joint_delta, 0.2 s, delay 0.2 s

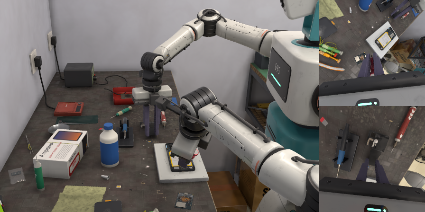R joints 104 36 -117 92 -79 71 123, 502 -201 24, 0 0 -100, -95 -30 0, 23. L joints 80 66 -74 122 106 -69 -148, 395 144 127, 7 -54 -84, -39 -79 47, 11. Torso joints 276. Base. Camera 432 973 646, 3 -91 -41, -100 -4 1

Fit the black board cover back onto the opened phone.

R523490492519515500521497 L500500500500500500500489 B500500500
